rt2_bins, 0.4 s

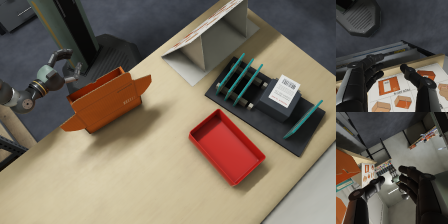R 241 -335 959, 17 95 -25, -87 26 42, 31, tips 0 -25 145, 23 23 147, 0 24 147, -23 24 146. L 413 83 975, 9 10 -99, 66 74 14, 37, tips 0 28 145, 23 -26 147, 0 -26 146, -23 -26 147. Base. Camera 772 -689 1838, -14 32 -94, 92 39 -1

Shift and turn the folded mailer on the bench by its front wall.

0 127 125 127 128 128 128 190 128 128 128 128 128 128 128 128 128 128 128 128 127 125 129 128 128 128 181 128 128 128 128 128 128 128 128 128 128 128 128 130 132 123
